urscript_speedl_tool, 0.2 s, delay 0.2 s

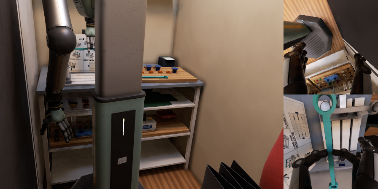R -332 302 1633, 3 100 -7, 29 -7 -95, 8, tips 0 -15 129, 23 78 144, 0 10 130, -23 80 145. L -391 630 1028, -2 100 -1, -98 -1 22, 126, tips 0 76 145, 23 -74 147, 0 -74 147, -23 -74 147. Base. Camera 1301, 2 35 94, 100 -6 0

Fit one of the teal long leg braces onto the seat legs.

speedl(in_tool([-0.009, 0.003, 0.023, -0.02, -0.02, -0.05]), a=5) # right
rq_move(255) # right
set_thumb([0.000, 0.000, 0.000]) # right
set_index([0.000, 0.000, 0.000]) # right
set_middle([0.000, 0.000, 0.000]) # right
set_ring([0.000, 0.000, 0.000]) # right
speedl(in_tool([0.000, 0.000, 0.000, 0.00, 0.00, 0.00]), a=5) # left
rq_move(0) # left
set_thumb([0.000, 0.000, 0.000]) # left
set_index([0.000, 0.000, 0.000]) # left
set_middle([0.000, 0.000, 0.000]) # left
set_ring([0.000, 0.000, 0.000]) # left
set_base([0.000, 0.000, 0.00])
